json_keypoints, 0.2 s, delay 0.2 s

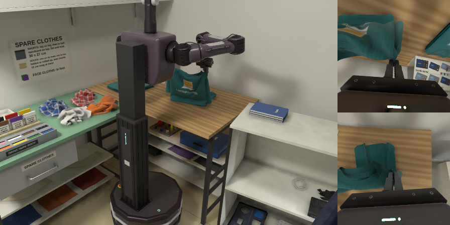R 515 -106 1066, 50 8 -86, 17 -98 0, 4. L 465 168 1066, 49 9 -87, -17 98 0, 4. Base. Camera -1132 -1109 1661, 70 57 -43, 64 -77 2
{"right": {"points": [455.8, -116.0, 1170.0, 513.2, -94.1, 1066.2, 517.4, -117.8, 1066.3]}, "left": {"points": [406.1, 157.2, 1170.2, 462.9, 179.6, 1066.2, 467.1, 155.9, 1066.2]}, "base": [0.0, 0.0, 0.000]}

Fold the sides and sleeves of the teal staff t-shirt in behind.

{"right": {"points": [455.7, -116.3, 1169.8, 512.9, -93.3, 1066.1, 517.5, -119.2, 1066.2]}, "left": {"points": [406.3, 156.8, 1170.5, 463.4, 177.3, 1066.5, 466.9, 157.6, 1066.5]}, "base": [-109.6, -19.7, 0.002]}
